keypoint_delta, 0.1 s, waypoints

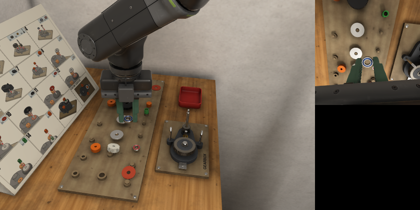R -62 425 502, -1 100 1, 100 1 6, 22. Camera 498, 2 61 79, 100 -2 0

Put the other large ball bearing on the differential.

R527495490512500500495499496
